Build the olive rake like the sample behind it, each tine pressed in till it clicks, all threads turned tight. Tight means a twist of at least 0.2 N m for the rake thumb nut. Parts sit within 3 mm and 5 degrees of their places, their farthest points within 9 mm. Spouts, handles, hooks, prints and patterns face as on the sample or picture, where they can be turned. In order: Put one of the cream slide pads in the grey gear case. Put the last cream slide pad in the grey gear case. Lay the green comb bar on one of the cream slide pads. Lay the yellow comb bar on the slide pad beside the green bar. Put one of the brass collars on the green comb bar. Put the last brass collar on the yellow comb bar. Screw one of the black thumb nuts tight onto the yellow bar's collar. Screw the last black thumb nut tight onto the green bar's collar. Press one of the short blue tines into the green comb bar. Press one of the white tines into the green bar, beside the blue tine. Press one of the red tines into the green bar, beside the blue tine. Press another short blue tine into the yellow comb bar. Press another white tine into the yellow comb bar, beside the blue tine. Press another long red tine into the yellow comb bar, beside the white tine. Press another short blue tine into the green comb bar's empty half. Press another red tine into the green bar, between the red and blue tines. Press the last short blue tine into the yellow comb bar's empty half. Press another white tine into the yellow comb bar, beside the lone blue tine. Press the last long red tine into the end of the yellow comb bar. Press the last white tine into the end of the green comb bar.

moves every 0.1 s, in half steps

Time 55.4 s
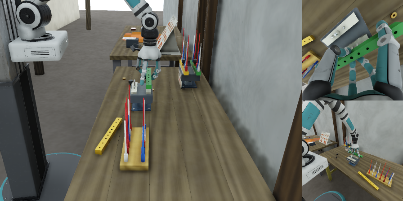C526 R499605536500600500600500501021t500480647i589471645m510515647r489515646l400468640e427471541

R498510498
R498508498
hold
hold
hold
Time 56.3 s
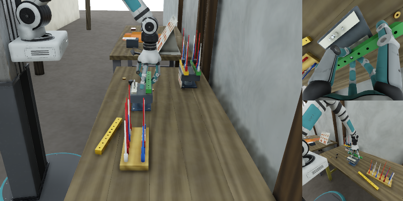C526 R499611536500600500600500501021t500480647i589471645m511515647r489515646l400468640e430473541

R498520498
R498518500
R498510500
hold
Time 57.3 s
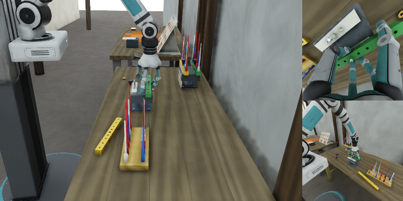C526 R499615536500600500600500501023t500478647i589471645m511515647r489515647l400468640e432475541

Rt500500499
Rm501501500r499501500
Rt500495500i502500499m504504500r496504500l499500499
Rt500491500i512496493m506508500r494507500l493498495
Ri513496492m506508500r494507500l490497492
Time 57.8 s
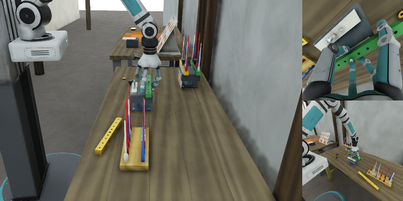C526 R499615536500600500600500501034t500473647i592470644m514520647r486520646l399467639e432475541

Ri513496492
Ri512496491r498503500l493498494
Ri510497492l495498495
Ri507498494
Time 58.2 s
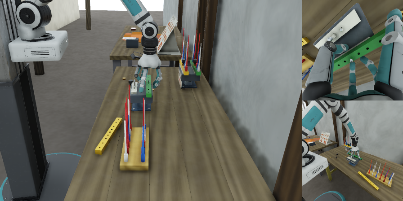C526 R499615536500600500600500501046t500469647i608465633m518525647r482525646l389464631e432475541

Ri504499496
hold
R498496500
R498494500
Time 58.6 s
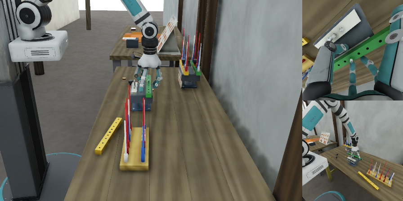C526 R499615536500600500600500501046t500469647i612464630m518525647r482525646l388463629e432475541

R498490498
R498484498
R498474498
R493456495
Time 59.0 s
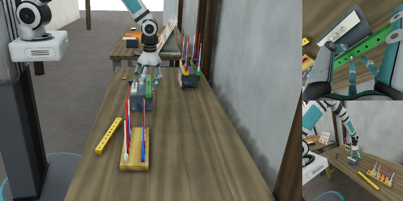C526 R498611536500600500600500501046t500469647i612464629m518525647r482525646l388463629e430473541

R486436485500502498500
R471438469500506500500
R453460448500506500500
R441486431500506500500
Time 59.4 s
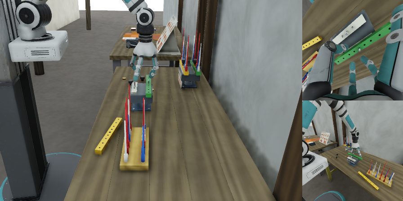C526 R492600529500600500600500498046t500469647i612464629m518525647r482525646l388463629e420466539

R434508424500506500500
R430524422500506500500
R430536422500506502500
R432540422500506502500
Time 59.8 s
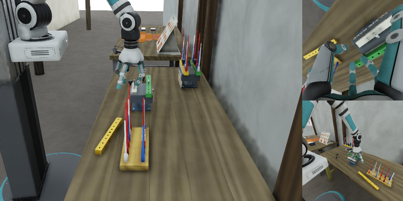C526 R478605512500600500600500494046t500469647i612464629m518525647r482525646l388463629e415464531

R434544424498506500500
R436544424498508500500
R438544422498508500500
R442546419500506500500
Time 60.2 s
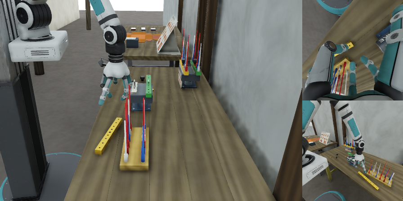C526 R464615495500600500599500488046t500469647i612464629m518525647r482525646l388463629e415466521

R450544417500506500500
R463542413498506500500
R483538413498506500500
R506536417498506500500
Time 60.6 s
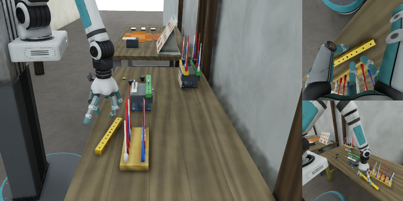C526 R456624476500600501599500484046t500469647i612464629m518525647r482525646l388463629e417473508

R523534423498506500500
R526532441
R515532468
R505526489
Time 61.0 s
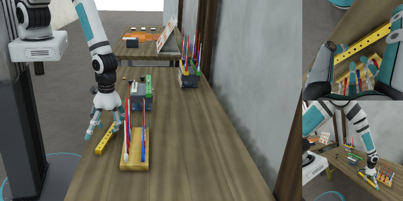C526 R461631463500600500598500481046t500469647i612464629m518525647r482525646l388463629e421483499

R500512500
hold
hold
R498498502500502500500
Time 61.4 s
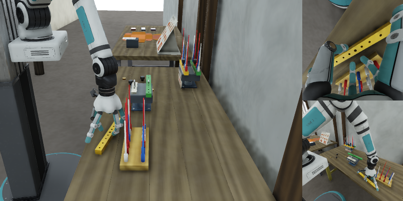C526 R461634463500600500598500481046t500469647i612464629m518525647r482525646l388463629e422484499

hold
hold
R498510500t500504500m498496500r502498500
R498522500t500506500m497495500r503496500
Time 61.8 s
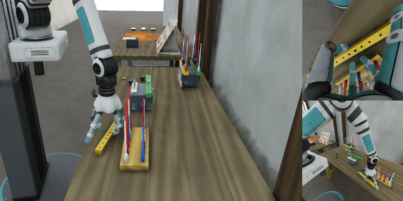C526 R461635463500600500598500480045t500469647i612464629m518525647r482525646l388463629e422485498

R498528502t500506500m497495500
R500524502t500506500m496495500r503496500
R498514502t500506500m496495500r503496500
Rt500506500m496495500r503496500
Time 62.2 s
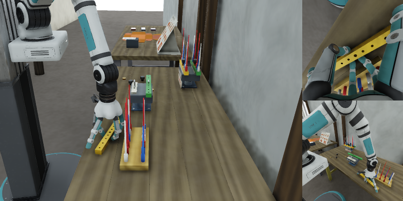C526 R461640463500600500598500480031t500478647i612464629m514518647r485520647l388463629e424489497

Rt500506500m496495500r503496500
R498500500t500500499m499498499r503496500
Rr503496500
Rt500507497m496495497r502498498
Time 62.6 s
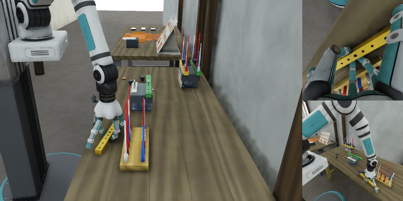C526 R461640463500600500598500480025t500478647i612464629m512517647r488516647l388463629e424489497

R498498500t500513495i497501503m494492496r503495496l503501503
R498494502t500518492i495502504m492488494r505492494l506502505
R500488502i494502505m492487493r506490494l506502505
R498472500i494502505r506489494l506502505
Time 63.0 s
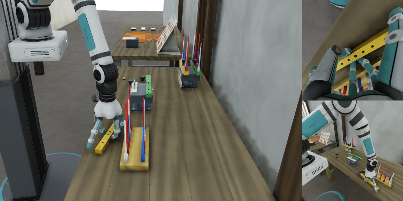C526 R461640463500600500598500480022t500482647i609465632m510517647r489517646l391465633e424488497

R498458504i494502505m494486492r505489494l506502505
R498448524500498500500i494502504l506502504
R499444548500496500500i494502504l506502504
R499444570500494500500i493502504m494486493l506502504
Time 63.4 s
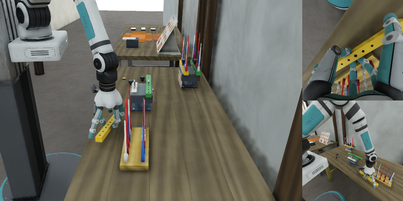C526 R461630468500600500598500482022t500481647i601468638m510516647r489516646l400467639e421480503

R499448589500492500500i493502504r504490495l507502504
R498450599500492500500i494502504m495486493l507502504
R498454601500492500500i495501503l507502504
R500456600502492500500i495501503l506502503
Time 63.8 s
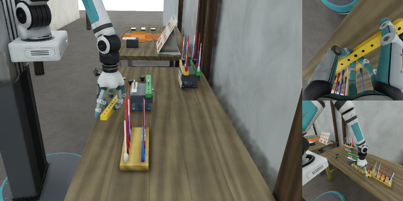C526 R461619489500600499599500488022t500481647i594470643m510516647r489516646l407470643e417469517

R502458598502494500500
R504458598502494500500
R508458600502492500500
R516456599502492500500
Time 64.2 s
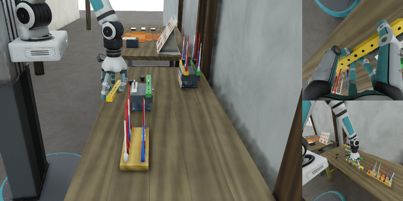C526 R463610511500600499600500493022t500481647i590470645m510516647r489516646l411471645e411462530

R525456594502494500500
R544462578502494500500
R560468560502494500500
R568478542502494500500i499501500m495485492r503489495
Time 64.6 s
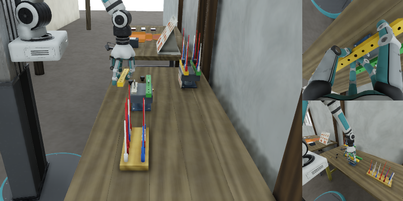C526 R472602529500600499600500498022t500481647i590470645m510516647r489516646l411471645e409459539

R565488528502494500500
R544508514
R519520504
R502516500
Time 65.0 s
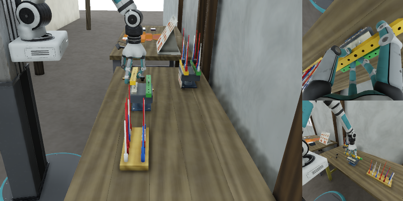C526 R482603533500600500600500500022t500481647i589471645m511516647r489516646l411471645e416463540

hold
hold
hold
R500502496506498503500t500516491m496485492r502489495
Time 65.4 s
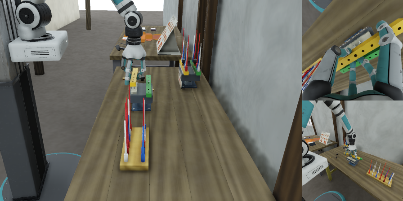C526 R482604533500600500600500500022t500481647i589471645m511516647r489516646l411471645e416463540

R500504496513498505500
R500504496508500503500
R496504498
R498506500
